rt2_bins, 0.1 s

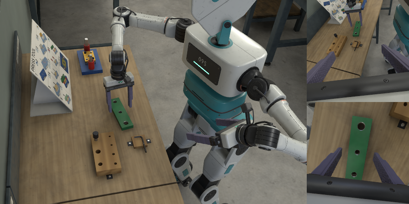R 413 -209 52, 2 12 -99, 98 -18 0, 86. L 361 278 320, 9 -82 -57, -100 -5 -7, 128. Base. Camera 1033 856 1220, -45 -59 -68, -83 56 6

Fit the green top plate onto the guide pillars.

0 128 128 125 128 128 128 83 128 128 128 128 128 128 0 128 128 128
